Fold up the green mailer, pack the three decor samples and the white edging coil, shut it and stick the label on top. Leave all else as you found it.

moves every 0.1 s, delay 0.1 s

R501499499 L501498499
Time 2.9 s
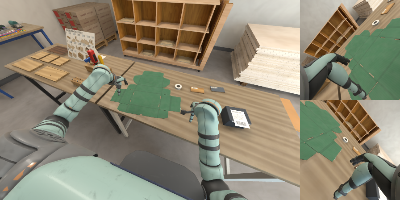C551 R559626323500600500534500594081t513490603i518589604m503590605e558623240 L455617364500600500467500406080t513510603i518411604m503410605e400599291 E520550

E490500
E466499
E440498
E426497
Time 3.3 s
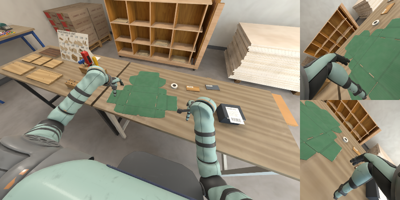C551 R547626329500600500522500597081t513490603i518589604m503590605e557623247 L439617358500600500478500402080t513510603i518411604m503410605e394599279 E513550

E435497
hold
hold
hold
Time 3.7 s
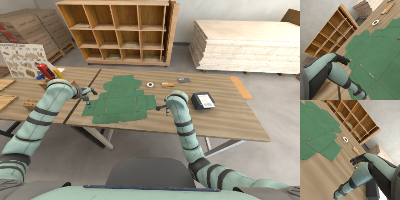C551 R524626337500600500500500600081t513490603i518589604m503590605e551623258 L413617341500600500500500400080t513510603i518411604m503410605e385599255 E500549

hold
hold
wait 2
B501502501
B503511505
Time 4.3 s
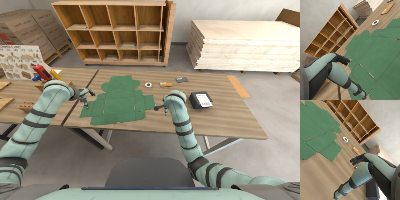C551 R523626337500600500500500600081t513490603i518589604m503590605e551623259 L412617341500600500500500400080t513510603i518411604m503410605e385599254 E500549

L500499499 B505525512
B508539519
B510549523
R492498500 B512555526
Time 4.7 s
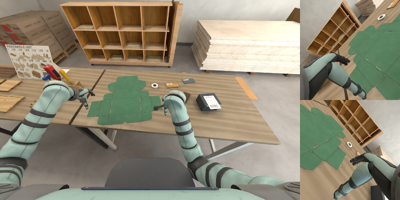C551 R522626337500600500500500600081t513490603i518589604m503590605e551623258 L410617341500600500500500400080t513510603i518411604m503410605e385599255 E500549

B512556526
B511552525
B509544521
B507532516
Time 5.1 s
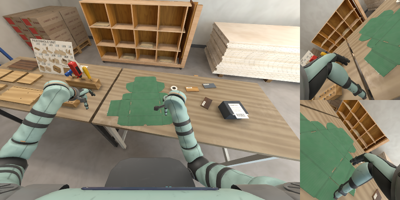C551 R524626336501600499500501600081t513490603i518589604m503590605e556623257 L413618340501600499500499400080t513510603i518411604m503410605e390599253 E500549

B504518509
hold
hold
hold
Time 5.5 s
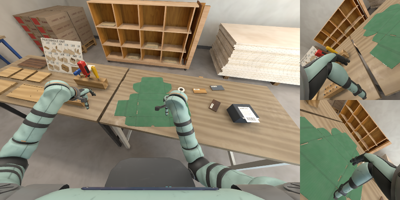C551 R525626336500600500500500600081t513490603i518589604m503590605e552623258 L413617340500600500500500400080t513510603i518411604m503410605e386599254 E500549

hold
hold
hold
hold
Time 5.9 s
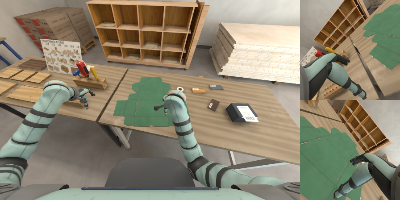C551 R523626337500600500500500600081t513490603i518589604m503590605e551623259 L412617341500600500500500400080t513510603i518411604m503410605e385599254 E500549

hold
hold
hold
R500498499
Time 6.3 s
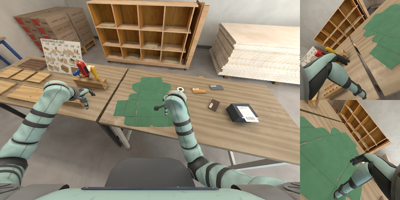C551 R523626337500600500500500600081t513490603i518589604m503590605e551623259 L412617341500600500500500400080t513510603i518411604m503410605e385599254 E500549

Re496504503 L500498499e498502502
R500498499e493508504 Le496505504
Re490511505 Le496507505
Re491509505 L501498499e496506505
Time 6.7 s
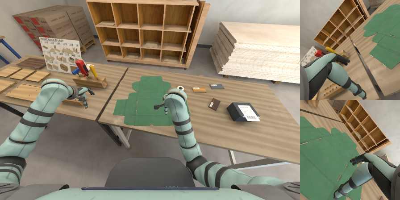C551 R523623336500600500500500600081t513490603i518589604m503590605e550622259 L412614340500600500500500400080t513510603i518411604m503410605e384597254 E500549

R502499499 Le497503503
L501497499
hold
hold
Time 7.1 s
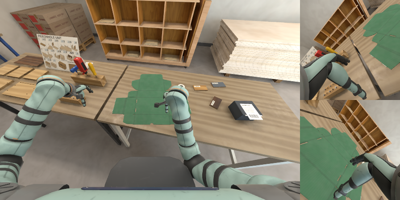C551 R523620335500600500500500600081t513490603i518589604m503590605e547622259 L412611339500600500500500400080t513510603i518411604m503410605e383596254 E500549

R501499499
hold
Lm500501500
Li498500500m500513500
Li497500500m500540488
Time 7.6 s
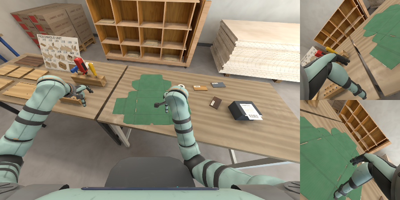C551 R523620335500600500500500600081t513490603i518589604m503590605e547622259 L412612339500600500500500400080t513510603i518411604m503411605e383596254 E500549

Li496500500m501547471
Li497500500m502537460
Li498500500m502517468
hold
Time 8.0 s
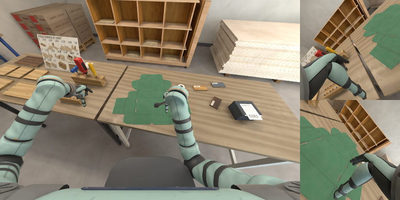C551 R523620335500600500500500600081t513490603i518589604m503590605e547622259 L412612339500600500500500400062t513510603i514411604m505461573e383596254 E500549

hold
Lm500500498
Rm500499500
Ri498500500m500487500
Ri497500500m500460488
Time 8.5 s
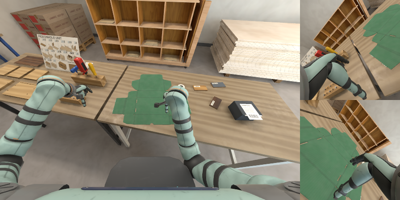C551 R523620335500600500500500600081t513490603i517589604m503587605e547622259 L412612339500600500500500400061t513511603i513411604m505463562e383596254 E500549

Ri496500500m501453471
Ri497500500m502463460
Ri498500500m502483468
hold
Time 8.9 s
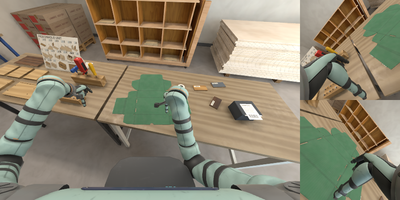C551 R523620335500600500500500600061t513490603i514589604m505538568e547622259 L412612339500600500500500400061t513511603i513411604m505463562e383596254 E500549

hold
Rm500500498
R500500500500499500500
R499504505499493499500
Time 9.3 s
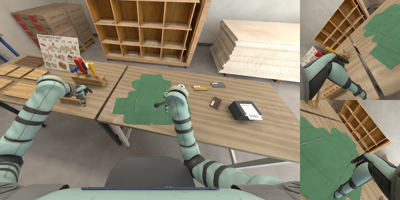C551 R523620335500600500500500600061t513489603i513589604m505536563e547622259 L412612339500600500500500400061t513511603i513411604m505463562e383596254 E500549

R497512513497484497500
R498520523495475495500e518493522
R503523531494468497500e524488529
R510522538495464500500e532483535
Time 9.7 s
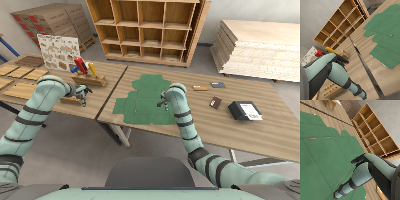C551 R523629345507600494465509593061t513489603i513589604m505537562e555619269 L412612339500600500500500400061t513511603i513411604m505463562e383596254 E500549

R520514544499465504500
R530503548503470509500
R539491550506477513500e536467536
R544480549510484514500e535464532
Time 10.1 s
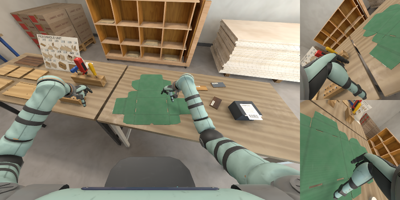C551 R532633363502600496429504571061t513489603i513589604m505537562e566611281 L412612339500600500500500400061t513511603i513411604m505463562e383596253 E500549

R545472545513491514500e529466525
R540471537513497513500e522472518
R530475525511500509500e515480511
R518484513507500504500e508489506
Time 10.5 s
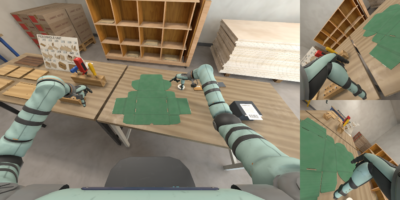C551 R549621382481597513423477560061t513489603i513589604m505537562e580594293 L412611339500600500500500400061t513511603i513411604m505463562e383596253 E500549

R507493504e502495502
hold
hold
hold
hold
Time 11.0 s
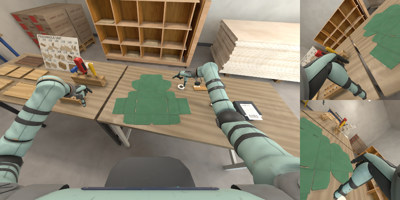C551 R551620384480597515424475559061t513489603i513589604m505537562e581593294 L412612339500600500500500400061t513511603i513411604m505463562e383596253 E500549

hold
R500497498
hold
R501498498
R501498498
hold
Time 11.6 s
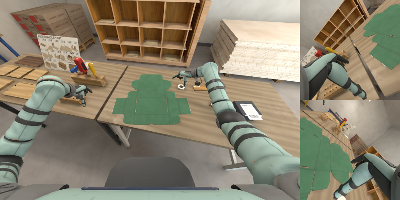C551 R551619384480597515424475559061t513489603i513589604m505537562e581594293 L412612339500600500500500400061t513511603i513411604m505463562e383596253 E500549

Rt500501500i500499500 Lt500499500i500501500
R501501499t500506501i500494501 L508502506501504499500t500494501i500506501
R500504499t500509499i500489496 L517507516503510499500t500491499i499511497
R500506499t500512495i500485490 L523510522504514499500t500488495i500515490
R501506499t500513488i500487487 L524510524504514498500t500487488i500513487
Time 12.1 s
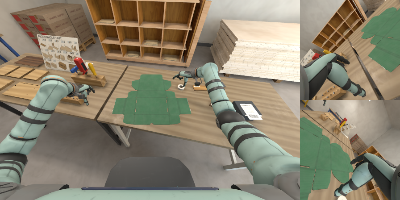C551 R551621384480597515424475559049t513497604i513579603m505537562e581594293 L417614344501600502490502400049t513503604i513421604m505463562e387598258 E500549

R501506499t500511488i500490490 L524510523504514498500t500489488i501510490
R501506498t500511491i500490495 L524510522505514498500t500489491i500509495
R501505498t501511496 L524510522505514498500t501489496i501508499
R500505499t500504498i500497499 L524510523505515498500t500496499i500503499
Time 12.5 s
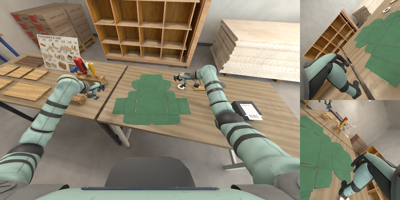C551 R551624383480597515424475559029t513510592i513566592m505537562e580595293 L426619353505600506472508404029t513490592i513434592m505463562e392601263 E500549

R500506499t500500499i500499500 L523510523504515498500t500500499i500501500e521504520
R501506499t500502500i500499501 L523511523504514498500t500498500i500501500
R501506498i500498501 L523510523505514498500i500502500
R500506498 L524510522505514498500t500497500
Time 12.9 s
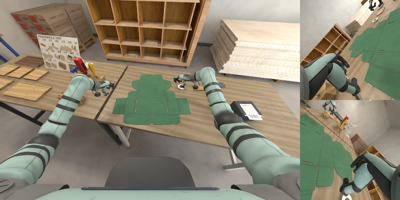C551 R551627384480597515424475559022t513514590i514562591m505537562e580595293 L436624364510599511451514414022t513486591i514438591m505463562e401602272 E500549

R500506498t500501499i501497499 L523510522504514498500t500499499i501503499
R500505498t500500499i500500499 L523510523504514498500t501492498i502510497m500500498
R500506499t500501500 L522511521504513498500t500500499i500501500m499500500
R500508499 L520512519504512499500t500501500i499497501m500500501
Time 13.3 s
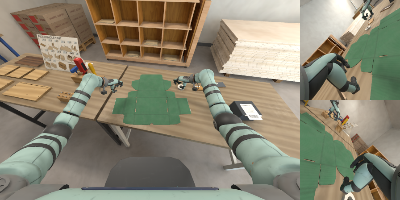C551 R551631383480597515424475559019t514517590i514560591m505537562e579596292 L448630376516598514433521429013t514480590i515444590m505463561e413599285 E500549

R500510498i500500501 L516513516503509499500t500503501m500500501
R500513498 L511514511503507499500
R500515498 L507516505
R500517498 L503518501501502500500
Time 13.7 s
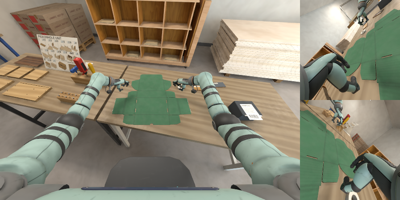C551 R551636383480597515424475559018t514518591i514561592m505537562e578596292 L454636383520597515425525439018t514482590i514440591m505463562e420596291 E500549

R500519498 L501520499
R499520499 L500519499
R499518499 L500518499
R500515499501501500500 L500516498
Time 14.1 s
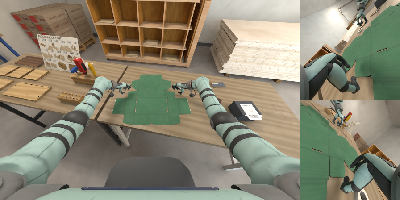C551 R551645383480597515424475559018t514518591i514560592m505537562e575595294 L455646384521597516424526441018t514482591i514439591m505463562e425594294 E500549

R500513498 L500513498
R500511498500500500500 L499511499
R500506498 L500506498
R500501498 L501502497
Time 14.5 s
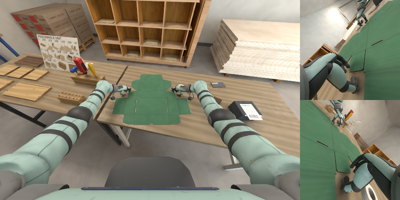C551 R551653384479597516424474560018t514518590i514560592m505537562e572591297 L454653384521597516424526441018t514482590i514439591m505463562e430590298 E500549

hold
hold
R496500500 L505501499
R492500500 L510501499
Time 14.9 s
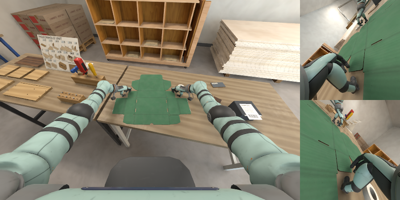C551 R551653384480597516424474560017t513519590i514560592m505537562e572591299 L455653385520597516423525441018t513482590i514439591m505463562e431589299 E500549

R489500500t501499501 L512501499
R489499499 L512500498t501501501
R492494498502500502500t502499501 L509495498502500498500
R495487497503500504500 L505489497503500495500t502501501
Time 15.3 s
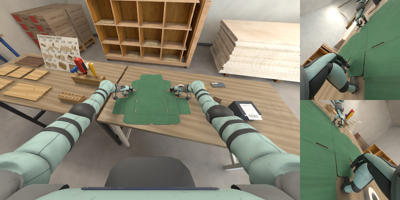C551 R548653385480597516424475560018t513518590i514560592m505537562e570591298 L459653385520597515423525441018t513482590i514439591m505463562e433589299 E500549

R493481497505500507500 L506482497505499493500t503499500
R491477497506500508500t504502499 L509477497506499492500t504498499
R486476497507500509500t505503498 L514475496507500491500t505496499
R482477497507500510500t506504498 L518476496507500490500t507495498
